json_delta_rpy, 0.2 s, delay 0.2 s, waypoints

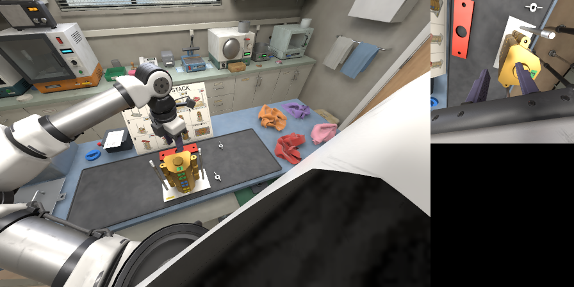R 588 -110 233, -1 0 -100, -96 -29 1, 47. Base. Camera 235 -44 610, 55 -37 -75, -56 -83 0

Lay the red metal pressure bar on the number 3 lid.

{"arm": {"position": {"x": 73.4, "y": -24.3, "z": -46.7}, "rotation": {"roll": -0.2, "pitch": -0.1, "yaw": -13.3}, "grip": 0.62}, "base": {"forward": 0.0, "left": -0.5, "turn_left": 0.0}}
